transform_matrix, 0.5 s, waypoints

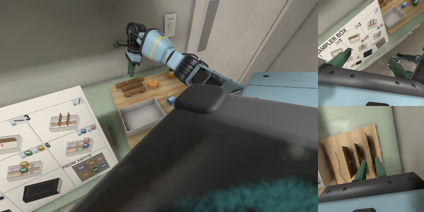R 630 -393 986, 12 30 -95, 91 -40 -1, 24. L 328 146 1232, 41 -45 -80, -90 -33 -28, 110. Base. Head -49 49. Camera 131 -59 1374, 43 -50 -76, -76 -65 0
right matrix: 0.386 0.914 0.123 0.630 0.864 -0.405 0.300 -0.393 0.324 -0.010 -0.946 0.986; gripper: 0.024
left matrix: 0.134 -0.904 0.407 0.328 -0.833 -0.325 -0.448 0.146 0.537 -0.279 -0.796 1.232; gripper: 0.110
base: 0.000 0.000 0.000
head: -0.861 0.856

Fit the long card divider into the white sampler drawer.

right matrix: 0.375 0.917 0.136 0.628 0.868 -0.399 0.296 -0.395 0.325 0.007 -0.946 0.944
left matrix: 0.134 -0.904 0.407 0.328 -0.833 -0.325 -0.449 0.146 0.538 -0.279 -0.796 1.232
